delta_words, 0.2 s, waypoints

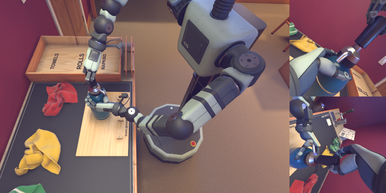R -189 572 476, -40 91 2, -6 0 -100, 25, tips 13 19 104, 21 57 106, 6 56 105, -8 36 47. L -189 710 477, -52 3 85, 85 -3 52, 65, tips 16 0 106, 19 -72 106, 6 -84 106, -8 -88 103. Base. Camera 1701, 5 83 55, 100 -6 0

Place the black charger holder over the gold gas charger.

R left 1 down 2 near 1 tipaway 0 close 15t501520494i498489497m500491497r500500500 L right 1 down 8 tipright 1 close 15t492485501i500501500m499511500r499507502 B500500500
